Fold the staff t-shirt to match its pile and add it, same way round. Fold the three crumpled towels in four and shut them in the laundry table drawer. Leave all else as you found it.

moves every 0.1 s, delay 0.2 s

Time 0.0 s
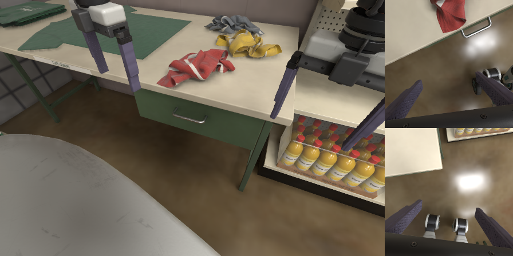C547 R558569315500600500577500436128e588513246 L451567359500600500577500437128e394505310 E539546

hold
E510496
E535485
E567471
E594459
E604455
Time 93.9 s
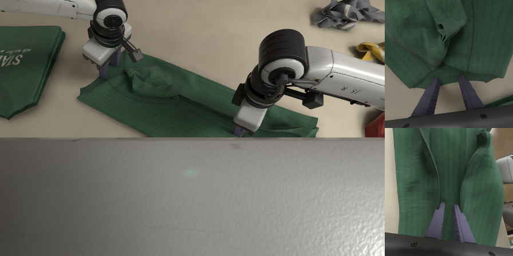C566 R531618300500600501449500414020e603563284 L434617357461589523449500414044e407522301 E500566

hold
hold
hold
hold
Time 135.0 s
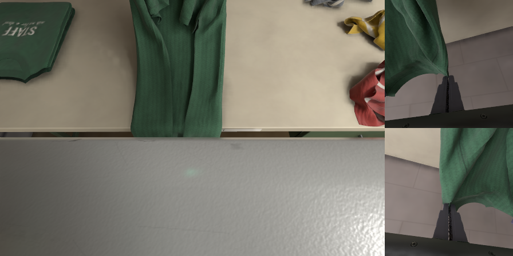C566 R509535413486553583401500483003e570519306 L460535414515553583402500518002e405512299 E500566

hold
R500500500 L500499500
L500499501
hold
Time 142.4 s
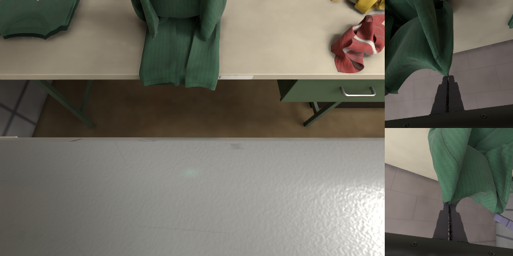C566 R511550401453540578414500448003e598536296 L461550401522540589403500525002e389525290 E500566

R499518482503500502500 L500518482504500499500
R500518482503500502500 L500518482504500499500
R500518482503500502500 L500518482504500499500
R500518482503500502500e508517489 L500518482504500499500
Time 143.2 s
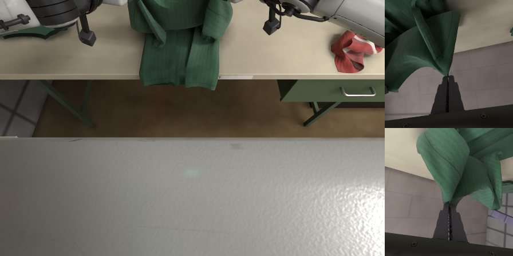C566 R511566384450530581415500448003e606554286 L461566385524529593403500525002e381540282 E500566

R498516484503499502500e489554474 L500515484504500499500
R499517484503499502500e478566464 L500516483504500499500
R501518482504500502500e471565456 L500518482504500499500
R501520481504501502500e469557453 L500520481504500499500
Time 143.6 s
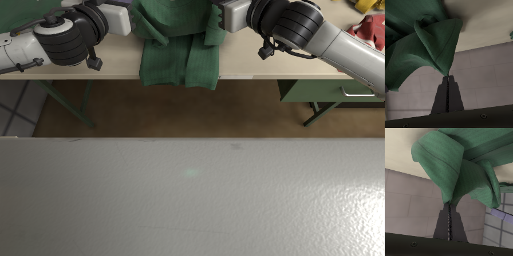C566 R510574377448525582415499447003e602575275 L461574377524523594403500525002e379547277 E500566

R501521481504501502500e470545454 L500520481504500499500
R501521481504501502500e475534456 L500520481504500499500
R501520480504501503500e480525459 L500520480504500499500
R500519481504500503500e485518463 L500519481505500499500
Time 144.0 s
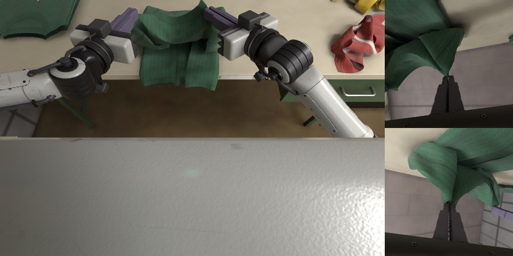C566 R510583368448518583415500447003e590596255 L461582369525516596403500525002e378554273 E500566

R500518482504500502500e489512467 L500518482504500499500
R499517483504500502500e492508471 L500518483504500499500
R499516483504500502500e493506473 L500517484504500499500
R499517483503500502500e494505474 L500517484504500499500
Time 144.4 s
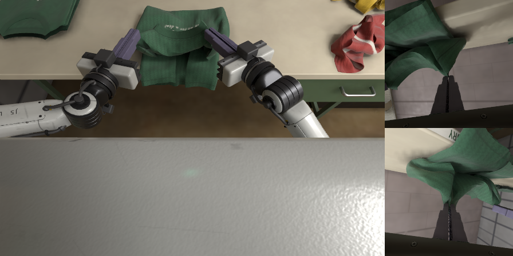C566 R511591360448511585415500448003e585601240 L461591360525510596403500525002e378560268 E500566

R500517483503500502500e495503475 L500517483504500499500
R500517483503500503500e497501478 L500517483504500499500
R500517483503500503500e500500480 L500517483503500499500
R500513487 L500513487503500500500
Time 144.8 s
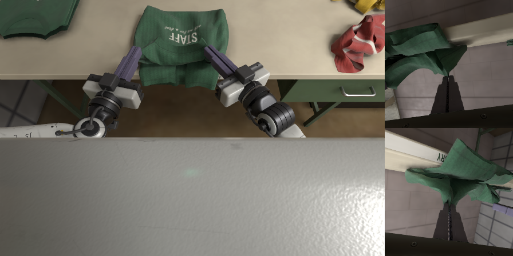C566 R510598352448505585415500448003e583603229 L461598353525503597403500525002e379566265 E500566

R500507494501500500500 L500506494
L500501499500500500500
hold
hold
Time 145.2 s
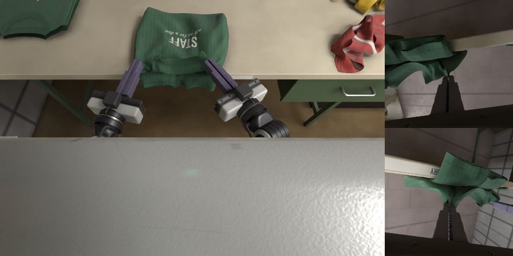C566 R510603348448502585415500448003e583603225 L461603348525500597403500525002e380568263 E500566

hold
hold
R500499501
hold
R500500501
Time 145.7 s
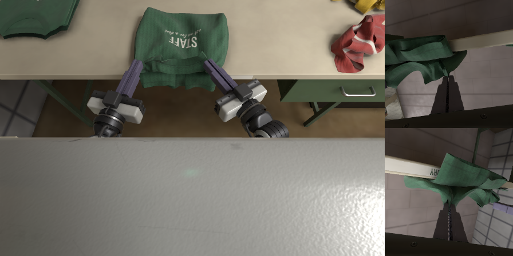C566 R510602348448502585415500448003e583603226 L461602348525500597403500525002e380568263 E500566

hold
hold
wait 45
R501505495502500501500 L501505496502500499500
R502510491504500503500 L501510492504500498500
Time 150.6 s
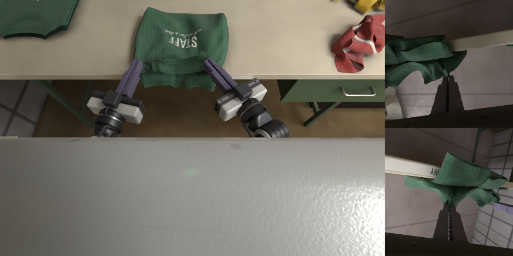C566 R510602348448502585415500448003e583603226 L461602348525500597403500525002e380568263 E500566

R503512490505500503500 L502512490505500499500
R503511490505500503500e513495501 L501511491505500499500e508510501
R502511490504500503500e515494504 L501511491506500498500
R503512491504500503500 L501511491505500499500
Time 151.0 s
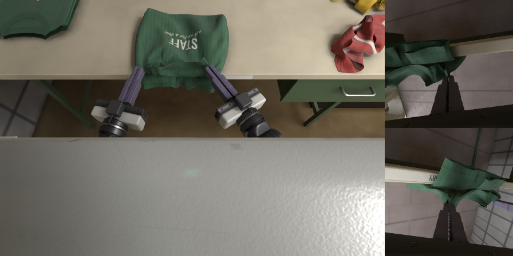C566 R511607344448494585415500447003e587601224 L461607345525493597403500525002e383572263 E500566

R501511493505499503500 L501511492505500499500
R501510495505500503500 L500510495506500499500
R501510496505500503500e505498510 L501510496506499498500
R501510494505500503500e505498512 L501509495505499498500
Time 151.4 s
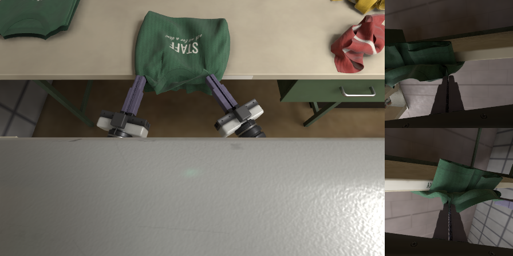C566 R512612341448485584415500448003e591600227 L462612341525484596403500525002e387578262 E500566

R502509495505500503500e502499511 L501509495505500499500
R501509495504500503500e500500510 L501509495505500499500
Re499500506 L500506497503500499500
R500502500501500500500
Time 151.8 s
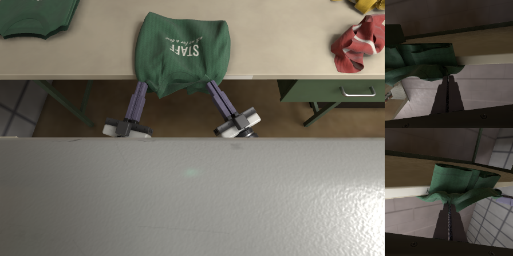C566 R513616339449476583415500448003e592599232 L462616339524475594403500524002e392582262 E500566

hold
hold
hold
hold
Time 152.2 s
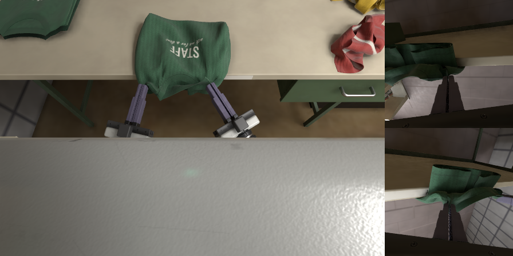C566 R512616339449475583415500448003e591599233 L462617339524475594403500525002e392583262 E500566

hold
hold
hold
L500500500501500500500
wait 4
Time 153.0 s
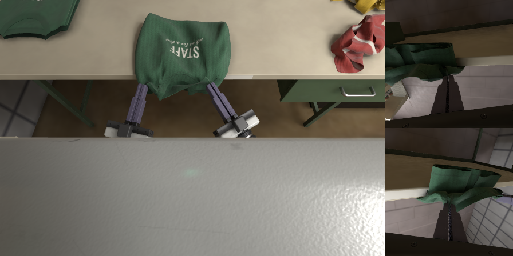C566 R512616339449476583415500448003e591599233 L462617339524474594403500525002e393583262 E500566

R500500500500500500525 L500500500500500500526
hold
hold
hold
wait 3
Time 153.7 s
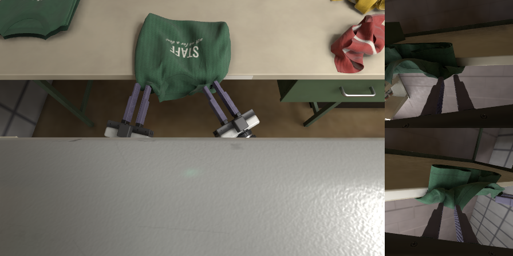C566 R512616339449476583415500448028e591599233 L462617339524474594403500525028e393583262 E500566

hold
hold
hold
hold
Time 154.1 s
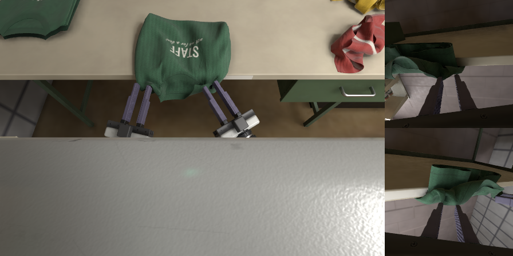C566 R512616339449476583415500448028e591599233 L462617339524474594403500525028e393583262 E500566

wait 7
R501501498 L500501499
R504504493 L499504493
R507507488 L497507487
R508508486 L496508485
R507508486 L496508485
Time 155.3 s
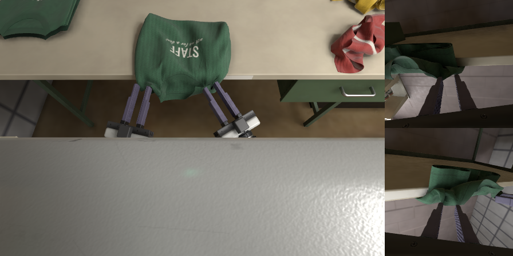C566 R514618337449476583415500448028e593599231 L462618337524474594403500525028e392584261 E500566

R506507486 L497507486
R505506486 L498506487
R503506485 L499505487
R503505486 L500505487
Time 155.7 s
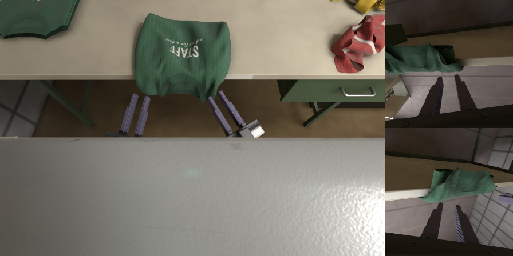C566 R517621331449476583415500448028e595598228 L460621331524474594403500525028e392585258 E500566

R504505487 L500505487
R504505488 L499505488
R502503493 L500503493
hold
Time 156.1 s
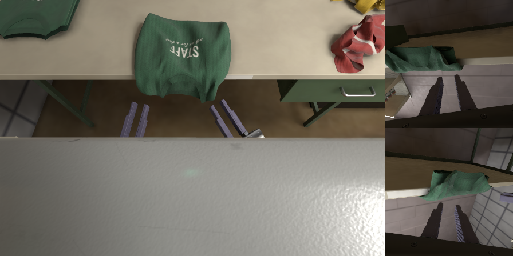C566 R518623324449476583415500448028e596597225 L460623325524474594403500525028e392586255 E500566

R500500500
hold
hold
hold
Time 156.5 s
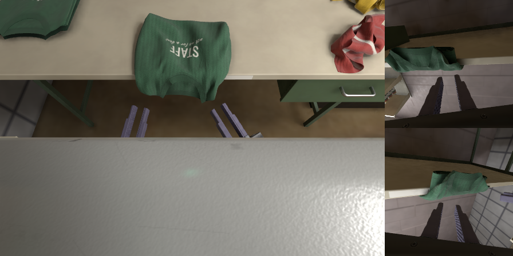C566 R519624323449476583415500448028e596597224 L460624324524474594403500525028e393587255 E500566

hold
hold
hold
Re504499506
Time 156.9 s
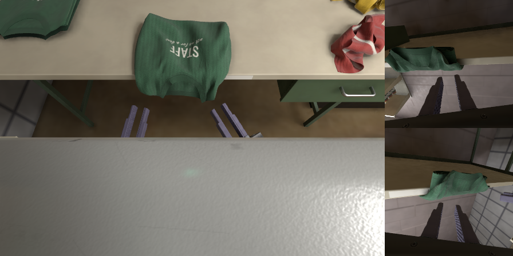C566 R519624323449476583415500448028e596597224 L460624324524474594403500525028e393587255 E500566

Re509496514
Re511495519
Re510494520
Re508494520
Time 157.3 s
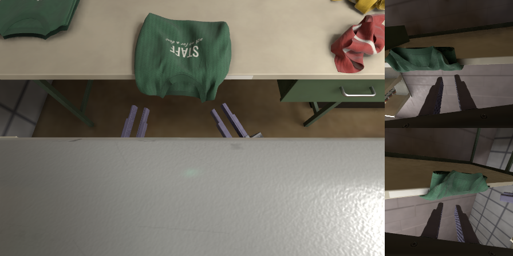C566 R519623323449475583415500448028e600595229 L460624324524474594403500525028e392587255 E500566

Re507493520
R500501500500500500540e506494521 L500501500500500500540
R499501500498499505540e502497515 L500501500498501495540
R498500499495499511540 L501501499497502488540
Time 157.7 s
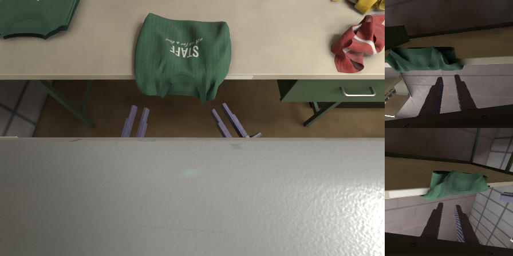C566 R519624323449475583415500448028e603593238 L460624324524474594403500525028e393587255 E500566

R498500499493499514540 L501501499496503485540
R498501499492499515540 L501501499496503484540
R498501499493499515540 L501501499496503484540e502501503
R498502498493499515540 L501501499496503484540
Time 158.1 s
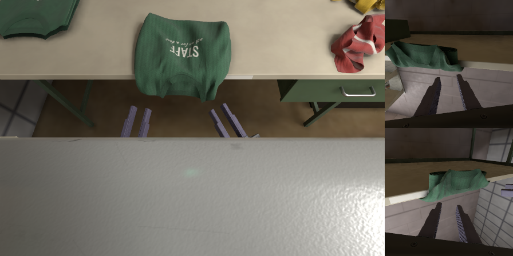C566 R518624323452474584417482447056e601594239 L460624323522475594406518527060e393587254 E500566

R498501499493499515540 L501501500496503484539
R498501499493500515522 L501502499496503484500
R498502499493500515500 L502502499496503484500
R498501499493499515500 L502501499496503484500
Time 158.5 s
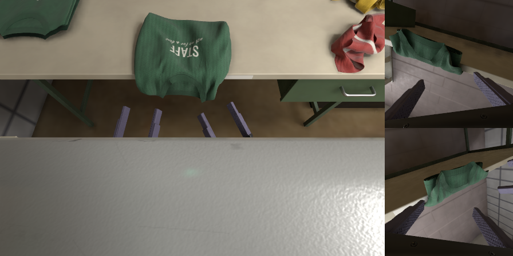C566 R517624322458472586425458449128e598596239 L461624323521475595415543530128e394588255 E500566

R499501500493499515500 L501501499496503484500
R498501499493499515500 L501502499495503485500
R498502499493499514500 L501502499495503485500
R498502499493499514500 L501502499496503484500
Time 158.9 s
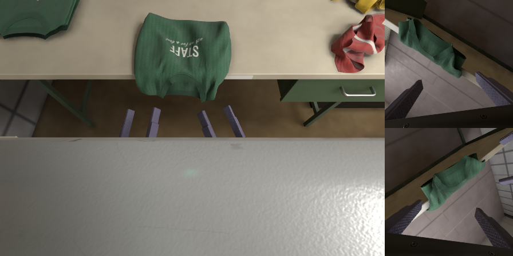C566 R516625322462472588436439454128e596597238 L461625323519476595427562530128e395588254 E500566

R498501499493499515500 L502502499496503484500
R498501499493499515500 L502501499496503484500
R498502499493499515500 L501501499496503484500e501499502
R498502499493499515500 L501502499496503484500
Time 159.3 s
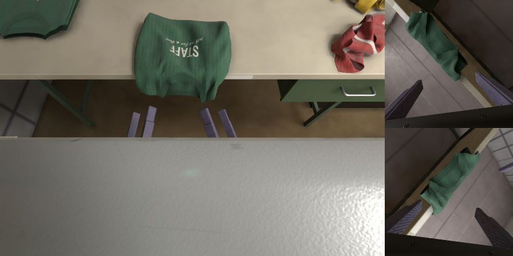C566 R516625322468474591455419461128e593598237 L462626322518479596449581528128e395589253 E500566

R498502499493499514500 L502502499496503484500
R498502499493500514500 L502502499496503485500
R498502499493500515500 L502501499496503485500
R498502500493499515500 L501501499496503484500
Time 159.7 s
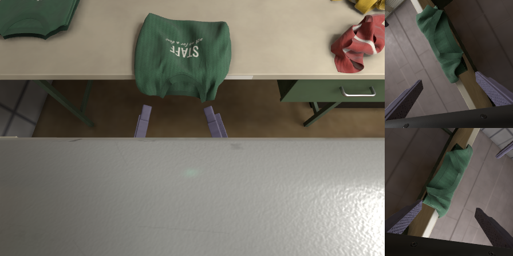C566 R515627321472477593475408470128e591599236 L463627322518480596472593524128e395589254 E500566

R498502500493499515500e499500504 L501502499496503484500
R498502499493499515500e500499509 L501502499496503485500
R498501499495499510500 L501501499497502489500
hold
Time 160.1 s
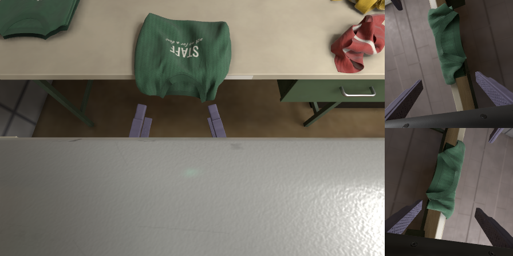C566 R514627321476481595498402480128e590600238 L463628321518482597496598519128e395589253 E500566

R500500500
hold
hold
R502502505505498499500 L502501506504498500500
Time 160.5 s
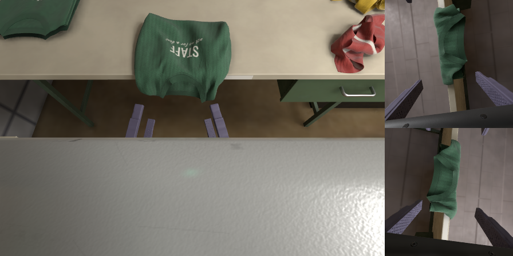C566 R513628321476483596504401483128e590599238 L463628321518483597503599517128e395589253 E500566

R504504513510495497500 L505503513510495499500
R505506518513494496500 L506504517513493499500
R505506518514494496500 L506504517514492499500
R505506517514494495500 L506505517513492499500
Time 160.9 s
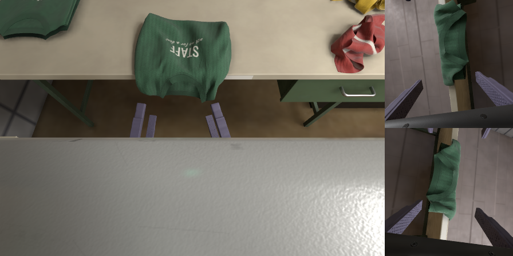C566 R515629325470472591502404471128e588599244 L465629326511470595503596530128e405595254 E500566

R505506517514494495500 L506505517513492499500
R501502516510495497500 L503501516509495499500
R497496517504498499500 L501495516504498500500
R495492517501500499500 L499491517
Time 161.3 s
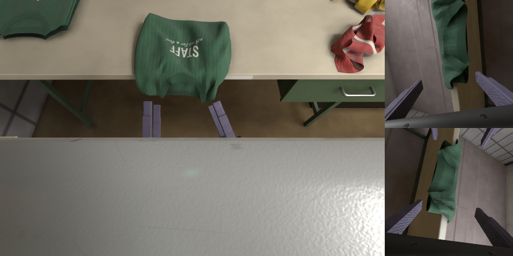C566 R517631332461457581500411454128e582600251 L468630332502453588501589547128e422601256 E500566

R495492517501501499500 L500491518500500500500
R495491517501501500500 L499491518501500500500
R494491517501500500500 L499492517
R495491515 L500491515501500500500
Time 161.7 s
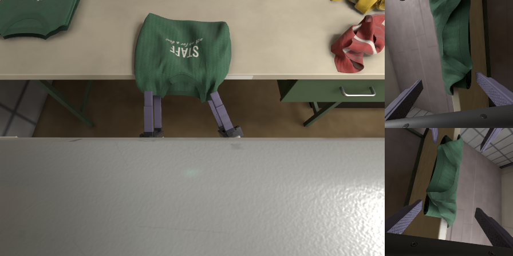C566 R514627340460455580500413450128e578599257 L467626341501451587500587549128e426600260 E500566

R496492512 L500491512
R497491511 L500492511
R497491511 L500492511
R497492510 L500492510
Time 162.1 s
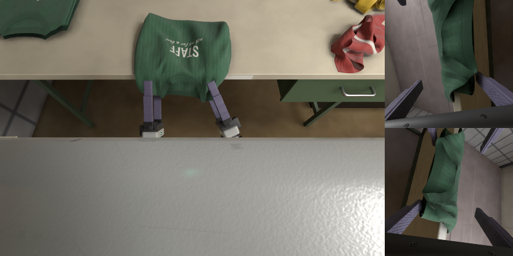C566 R512623346460454579500413450128e577598261 L467622347501450587501587550128e426598264 E500566

R497492510 L500492510
R498494507 L500494507
hold
R500500500
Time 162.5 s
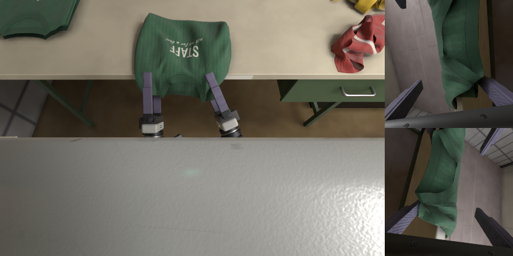C566 R511620350460454579499413450128e578597263 L467619351501450587500587550128e424597266 E500566

hold
hold
hold
L500500500
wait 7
R500500498500500500497 L500501498500500500497
R500500495 L500501495e498499501
R500500494500500501500 L500501493
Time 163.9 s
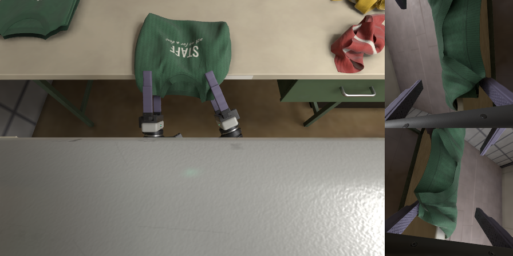C566 R511620350460454579499413450128e578597262 L468619350501450587500587550128e424597265 E500566

R500500494 L499501494
R500500495500500500497 L499502494500499500497
R500501495 L500502495500500500497
R500502494500500500497 L500502495500500500497
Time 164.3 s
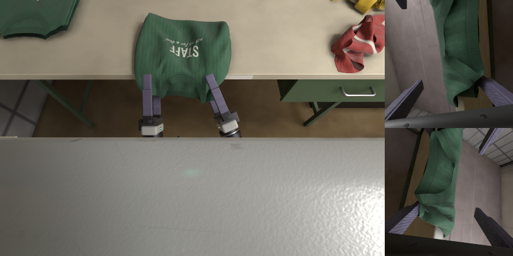C566 R511620347460454579500413450122e579597261 L467619348500450587500587550123e423597265 E500566

R500503494 L500503494500500500497
R500502494500500500497 L500503494500500500497
R500502495 L500502495500500500497
R500501497500500500497 L500501497500500500497
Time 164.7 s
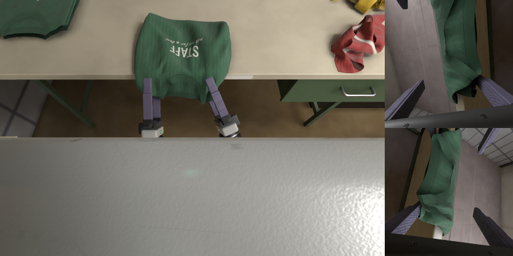C566 R511621345460454580500413450116e580598260 L467620345501450587500587550117e423597264 E500566

L500501499500500500497
R500500500500500500497 L500500500500500500497
L500500500500500500497
R500500500501500500497 L500500500500500500497
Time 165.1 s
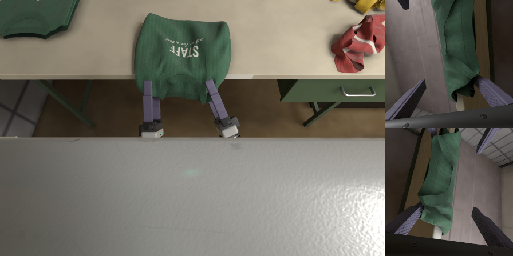C566 R511621344460454580500413450110e580598259 L467621344501450587500587550111e423598263 E500566

L500500500500500500497
R500500500500500500497 L500500500500500500497
L500500500500500500497
R500500500500500500497 L500500500500500500497
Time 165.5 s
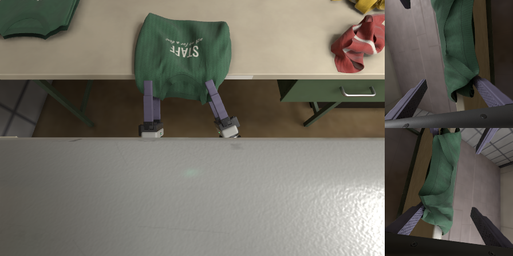C566 R511621344460454579500414450104e579598259 L467621344501450587500587550105e423598263 E500566

L500500500500500500497
R500500500500500500497 L500500500500500500497
L500500500500500500497
R500500500500500500497 L500500500500500500497
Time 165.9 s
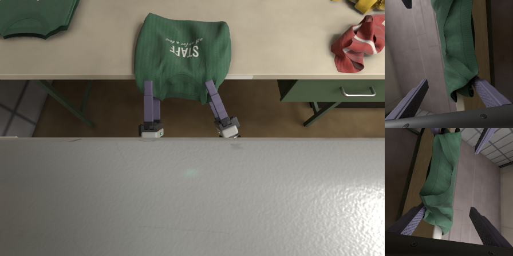C566 R511621344460454579500414450098e579598259 L467621344501450587500587550099e423598263 E500566

L500500500500500500497
R500500500500500500497 L500500500500500500497
L500500500500500500497
R500500500500500500497 L500500500500500500497
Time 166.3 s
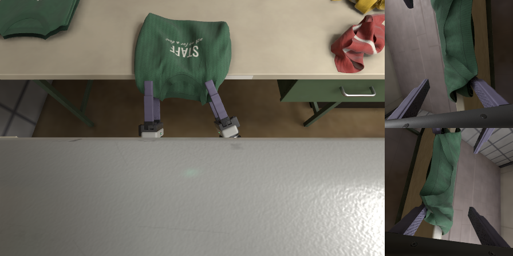C566 R511621344460454579500414450092e579598259 L467621344501450587500587550093e423598263 E500566

L500500500500500500497
R500500500500500500496 L500500500500500500497
L500500500500500500497
R500500500500500500497 L500500500500500500497
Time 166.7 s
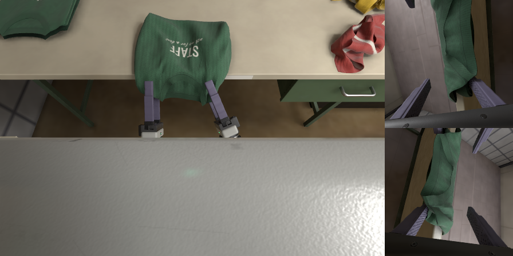C566 R511621344460454579500414450085e579598259 L467621344501450587500587550087e423598263 E500566

L500500500500500500497
R500500500500500500497 L500500500500500500497
L500500500500500500497
R500500500500500500497 L500500500500500500497
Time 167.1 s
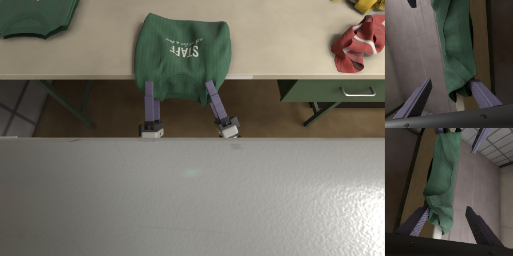C566 R511621344460454579500414450079e579598259 L467621344501450587500587550081e423598263 E500566

L500500500500500500497
R500500500500500500497 L500500500500500500497
L500500500500500500497
R500500500500500500497 L500500500500500500497
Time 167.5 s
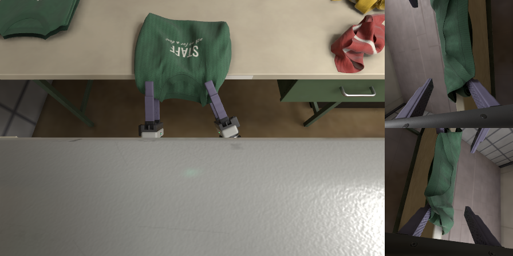C566 R511621344460454579500414450073e579598259 L467621344501450587500587550075e423598263 E500566

L500500500500500500497
R500500500500500500497 L500500500500500500497
L500500500500500500497
R500500500500500500497 L500500500500500500497
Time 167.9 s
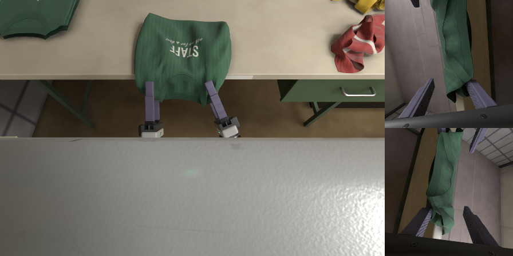C566 R511621344460454579500414450067e579598259 L467621344501450587500587550069e423598263 E500566

L500500500500500500497
R500500500500500500497 L500500500500500500497
L500500500500500500497
R500500500500500500497 L499500500500500500497
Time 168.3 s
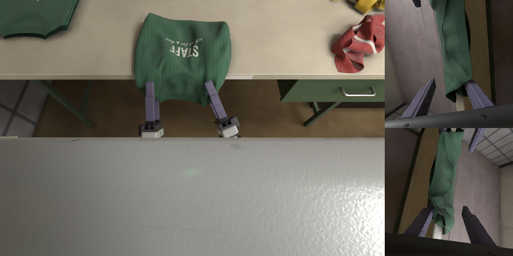C566 R511621344460454579500414450061e579598259 L467621344501450587500587550063e423598263 E500566

L499500500500500500497
R500500500500500500497 L500500500500500500497
L500500500500500500497
R500500500500500500497 L500500500500500500497
